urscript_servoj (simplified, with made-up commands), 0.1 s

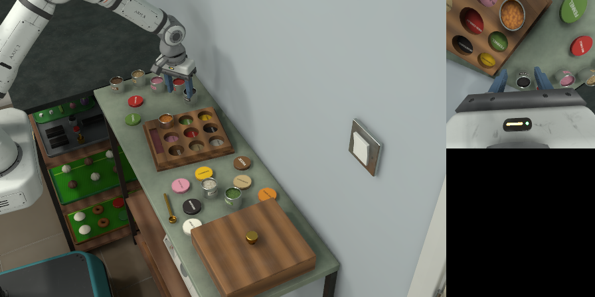R joints -13 41 96 2 40 -32, 627 133 86, 5 3 -100, -68 73 -1, 58. Torso joints 544. Base. Camera 319 -1281 1186, 22 70 -68, 94 -33 -4
servoj([-0.2218, 0.7099, 1.6779, 0.0369, 0.6994, -0.5542])
rq_move(120)
set_torso([0.544])
set_base([0.000, 0.000, 0.0000])

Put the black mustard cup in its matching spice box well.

servoj([-0.2595, 0.7837, 1.5435, 0.0481, 0.7339, -0.5233])
